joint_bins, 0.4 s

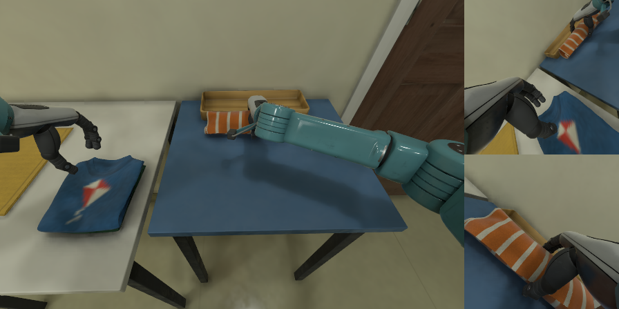R joints 89 21 -83 88 15 -67 76, 714 -54 33, 39 2 -92, 92 4 39, 76, tips 16 2 125, 21 93 126, 5 93 125. L joints -28 100 56 134 74 -66 50, 486 303 129, -1 0 -100, -99 14 1, 49, tips 15 -15 124, 21 -79 125, 4 -79 125. Torso joints 135. Base. Head 1 48. Camera 229 2 422, 67 1 -74, 2 -100 0

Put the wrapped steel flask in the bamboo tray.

128 127 129 126 133 128 125 182 128 129 128 128 125 128 128 126 128 128 128 128 128 128 128 128 132 128 128 128 128 128 128 128 128 128 128 128 128 128 128 128
